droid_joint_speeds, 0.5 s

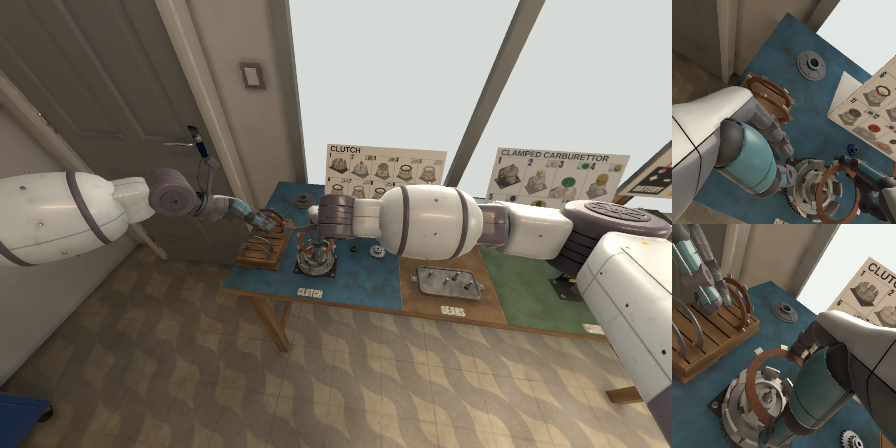R joints 94 28 -92 117 34 -75 84, 616 115 119, 2 11 -99, 97 25 4, 71, tips 22 -4 154, 22 118 155, 9 55 79. L joints 91 77 -85 120 81 -44 100, 618 259 167, -1 -82 -58, -70 -40 59, 12, tips 22 -42 153, 30 -74 155, 6 -74 154. Torso joints 496. Base. Head 6 46. Camera 185 9 645, 69 8 -72, 11 -99 0

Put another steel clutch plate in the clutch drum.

[0.06, -0.09, -0.10, -0.13, 0.19, 0.06, -0.33, 0.54, 0.000, 0.000, 0.000, 0.000, 0.000, 0.000, 0.000, 0.000, 0.000, -0.03, 0.13, -0.01, 0.01, -0.18, 0.20, -0.60, 0.90, 0.000, 0.000, 0.000, 0.000, 0.000, 0.000, 0.000, 0.000, 0.000, 0.000, 0.000, 0.000, 0.000, 0.00, 0.00]
